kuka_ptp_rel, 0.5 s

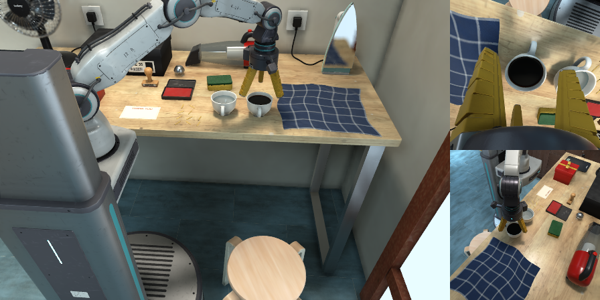R joints 59 53 59 69 -90, 338 -472 967, 0 0 -100, -50 86 0, 101. Torso joints 503. Camera -616 -419 1521, 76 5 -65, 7 -100 0

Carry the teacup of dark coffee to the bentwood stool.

PTP_REL {A1 -0.08, A2 1.13, A3 1.44, A4 -2.52, A5 -0.43}
